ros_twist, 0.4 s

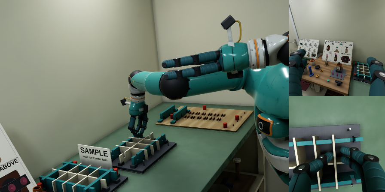R 441 -494 883, 7 -21 -98, -78 -62 8, 15, tips 0 -17 145, 12 16 146, -12 16 146. L 512 170 1260, 86 -50 -7, -51 -86 -8, 126, tips 0 75 145, 12 -74 147, -12 -74 147. Base. Camera 789 851 1394, -27 -93 -25, -94 31 -11

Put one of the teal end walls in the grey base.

right_twist: {linear: {x: -0.126, y: -0.107, z: 0.049}, angular: {x: 0.03, y: -0.28, z: -0.51}}
right_gripper: {position: 0.016}
right_thumb: {thumb_x: 0.000, thumb_y: 0.000, thumb_z: 0.000}
right_index: {index_x: 0.000, index_y: 0.000, index_z: 0.000}
right_middle: {middle_x: 0.000, middle_y: 0.000, middle_z: 0.000}
left_twist: {linear: {x: 0.000, y: 0.000, z: 0.000}, angular: {x: 0.00, y: 0.00, z: 0.00}}
left_gripper: {position: 0.126}
left_thumb: {thumb_x: 0.000, thumb_y: 0.000, thumb_z: 0.000}
left_index: {index_x: 0.000, index_y: 0.000, index_z: 0.000}
left_middle: {middle_x: 0.000, middle_y: 0.000, middle_z: 0.000}
cmd_vel: {linear: {x: 0.000, y: 0.000}, angular: {z: 0.000}}
